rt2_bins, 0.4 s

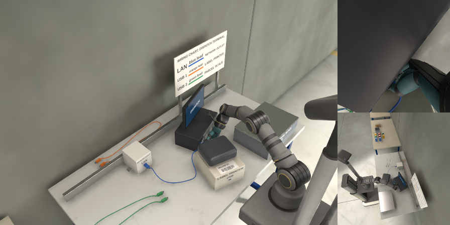R 545 -20 40, 2 98 -20, -9 -20 -98, 6, tips 10 28 103, 18 47 106, 3 48 106. Base. Camera -163 879 1219, 57 -52 -64, -70 -72 -4

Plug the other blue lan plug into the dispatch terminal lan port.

0 129 125 131 128 128 128 226 124 100 142 130 149 139 126 141 134 128 128 128
